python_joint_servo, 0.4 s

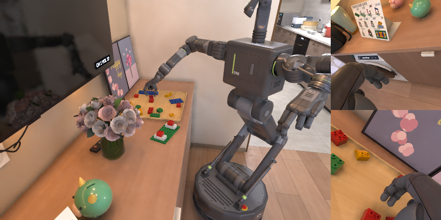R joints 99 102 -125 110 -143 51 -97, 319 -581 67, 0 0 -100, 67 -74 0, 45, tips 15 17 124, 23 77 125, 6 76 125, -10 40 66, -21 39 60. L joints 56 103 -38 124 90 -66 28, 358 418 328, 0 0 -100, -100 0 0, 77, tips 15 0 124, 24 -93 126, 6 -93 125, -10 -40 66, -21 -39 60. Torso joints 299. Base. Camera 983 671 692, -47 -75 -47, -84 54 0
right.servo_j([1.723, 1.773, -2.186, 1.916, -2.503, 0.892, -1.700])
right.gripper.move(0.045)
right.move_thumb(0.015, 0.017, 0.124)
right.move_index(0.023, 0.077, 0.125)
right.move_middle(0.006, 0.076, 0.125)
right.move_ring(-0.010, 0.040, 0.066)
right.move_little(-0.021, 0.039, 0.060)
left.servo_j([0.985, 1.804, -0.668, 2.162, 1.564, -1.151, 0.485])
left.gripper.move(0.077)
left.move_thumb(0.015, 0.000, 0.124)
left.move_index(0.024, -0.093, 0.126)
left.move_middle(0.006, -0.093, 0.125)
left.move_ring(-0.010, -0.040, 0.066)
left.move_little(-0.021, -0.039, 0.060)
torso.move(0.299)
base.move(0.000, 0.000, 0.000)

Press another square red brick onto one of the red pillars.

right.servo_j([1.694, 1.731, -2.246, 1.879, -2.567, 0.824, -1.613])
right.move_little(-0.021, 0.039, 0.059)
left.servo_j([0.985, 1.803, -0.667, 2.161, 1.564, -1.152, 0.485])
left.move_ring(-0.010, -0.040, 0.065)
left.move_little(-0.021, -0.040, 0.059)
